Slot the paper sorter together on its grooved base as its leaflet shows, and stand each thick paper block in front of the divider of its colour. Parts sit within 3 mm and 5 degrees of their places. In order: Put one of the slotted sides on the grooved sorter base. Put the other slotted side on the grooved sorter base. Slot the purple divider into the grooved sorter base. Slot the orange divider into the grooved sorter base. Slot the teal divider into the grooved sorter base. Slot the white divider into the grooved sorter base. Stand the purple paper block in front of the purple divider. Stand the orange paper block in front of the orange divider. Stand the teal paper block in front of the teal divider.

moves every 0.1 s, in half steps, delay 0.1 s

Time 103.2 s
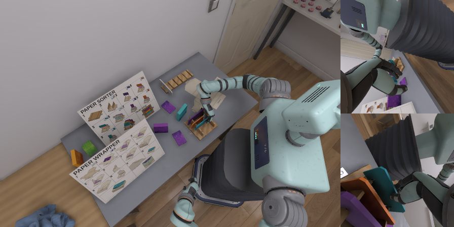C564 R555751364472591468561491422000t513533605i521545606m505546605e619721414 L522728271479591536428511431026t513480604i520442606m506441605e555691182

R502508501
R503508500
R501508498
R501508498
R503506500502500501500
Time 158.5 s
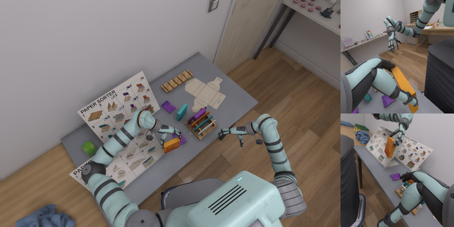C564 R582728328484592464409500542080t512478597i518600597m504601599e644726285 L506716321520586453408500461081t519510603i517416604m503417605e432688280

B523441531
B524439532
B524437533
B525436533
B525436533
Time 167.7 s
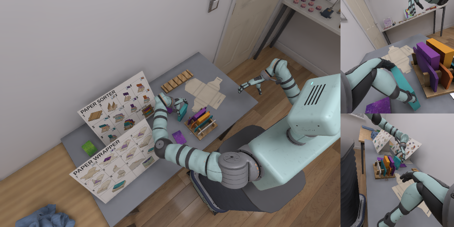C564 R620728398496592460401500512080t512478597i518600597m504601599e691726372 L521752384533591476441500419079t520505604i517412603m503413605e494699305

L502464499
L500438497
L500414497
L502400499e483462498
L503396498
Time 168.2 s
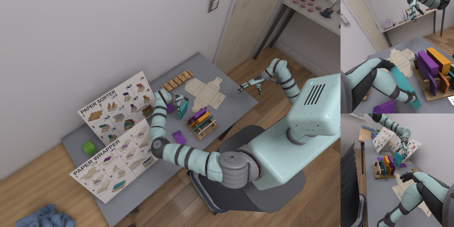C564 R620728398496592460401500512080t512478597i518600597m504601599e691727372 L521737384532592476442499419079t521505604i517412603m503414605e490691304

L517402490499504498500
L537414480499508498500
L564446465500512500500
L581476452500516500500
L589488448500520497500
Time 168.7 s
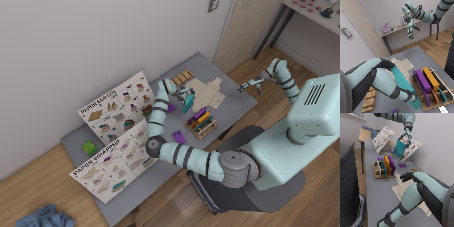C564 R620728398496592460401500512080t512478597i518600597m504601599e691727372 L531717378529592474436499423079t521505604i517412603m503413605e487684301

L589492448500520497500
L586494451499518498500
L578496457499516498500
L562500466499512498500
L542502476499508498500
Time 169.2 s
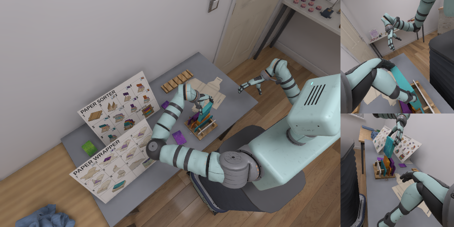C564 R620728398496592460401500512080t512478597i518600597m504601599e691727372 L553716364525592470424499435079t521505604i517412603m503414605e488687302

L524506485
L511510492500502500500
L504508495500502500500
L500504497
hold
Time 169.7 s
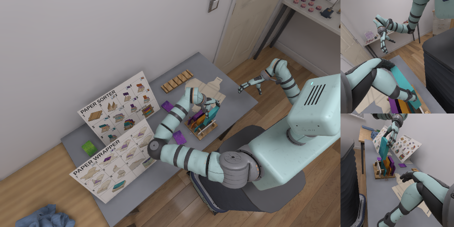C564 R620728398496592460401500512080t512478597i518600597m504601599e691727372 L557718362524592468422499437079t521504604i517412603m503413605e488688302

hold
hold
L498500497504504499500
L496504495506510498500
L498506494506512498500
L499508496507512500500
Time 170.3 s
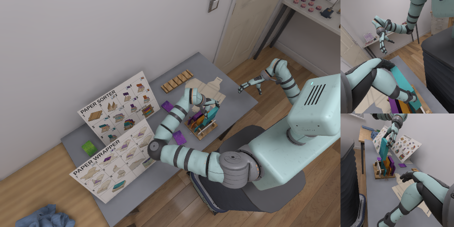C564 R620728398496592460401500512080t512478597i518600597m504601599e691727372 L557720361524592470419502441079t521505604i517412603m503414605e488689301

L499524496
L500542497
L500548497
L500546497
L502534499
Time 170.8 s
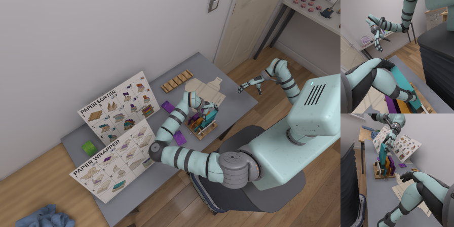C564 R620728398496592460401500512080t512478597i518600597m504601599e691727372 L557730361523593471417503445079t521505604i517412603m503414605e490694300

L500522500
L497510502
L494504505
L495508504
L500514500
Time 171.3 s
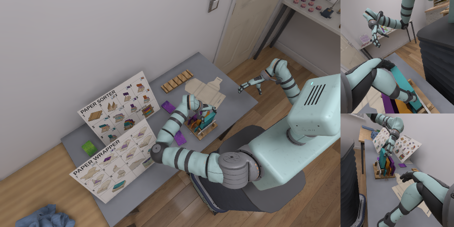C564 R620728398496592460401500512080t512478597i518600597m504601599e691727372 L556735362523593471417503444079t521505604i517412603m503414605e491696300

L502522496
L502528496
L502532496
L500532497
L500524497
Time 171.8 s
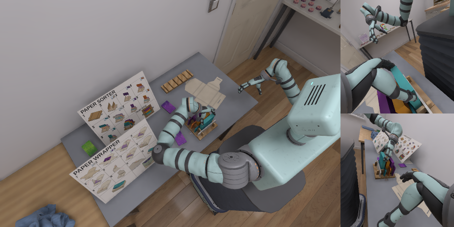C564 R620728398496592460401500512080t512478597i518600597m504601599e691727372 L556743362523593471417503445079t521505604i517412603m503414605e492700299

L500518497
L500512497
L500506497
hold
hold
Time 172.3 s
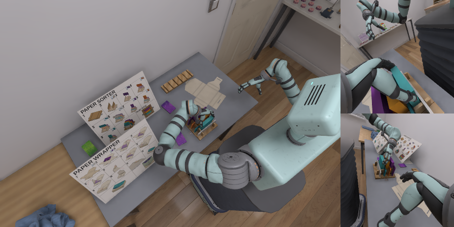C564 R620728398496592460401500512080t512478597i518600597m504601599e691727372 L556748362523593471417503445079t521505604i517412603m503414605e493702299

L502500499t497498500i500512502m501511500
L502502499t499500500i500501500m500501500
Lt499501500i500499500m500499500
L500498497t500500501i500498500m500498500
Lt499500500i500498500m500498500
L499496498t500501500i500498500m500497500
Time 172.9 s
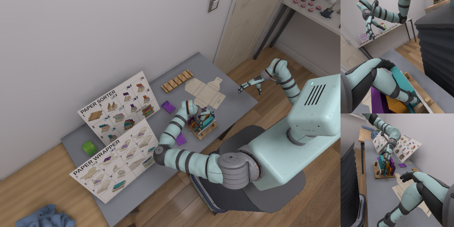C564 R620728398496592460401500512080t512478597i518600597m504601599e691727372 L556748362523593471417503444081t522510603i517409603m503412605e493702299

L500494497t496506498i500495498m500492497
L502488499t492512495i500491496m500488494
L502474499t491513493i501490494m501487492
L499456496t493507495i501494496m501493495
L492436476t498502498i501498499m501498499
